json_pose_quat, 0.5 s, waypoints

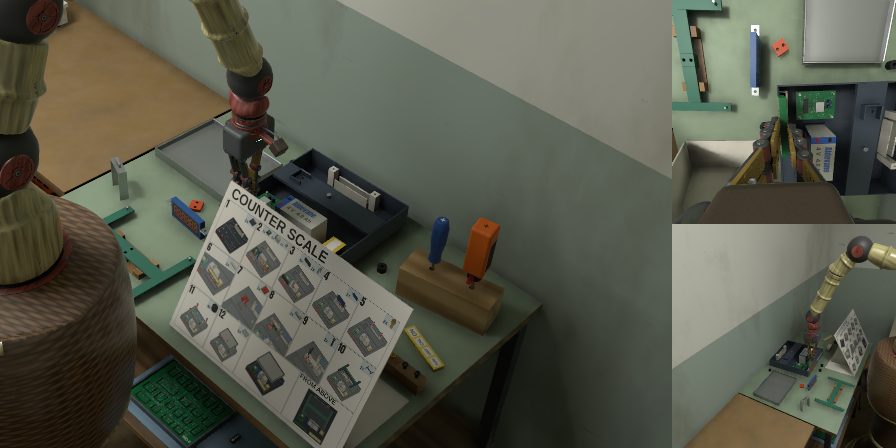R 511 -180 122, 1 0 -100, 94 -34 1, 11. Base. Camera -845 -790 1367, 72 22 -66, 36 -93 8
{"arm": {"position": [0.511, -0.180, 0.122], "rotation": [0.003, 0.818, 0.575, 0.004], "gripper": 0.011}, "base": [0.000, 0.000, 0.000]}

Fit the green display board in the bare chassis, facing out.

{"arm": {"position": [0.511, -0.178, 0.106], "rotation": [0.015, 0.822, 0.570, -0.014], "gripper": 0.006}, "base": [0.001, 0.001, 0.000]}
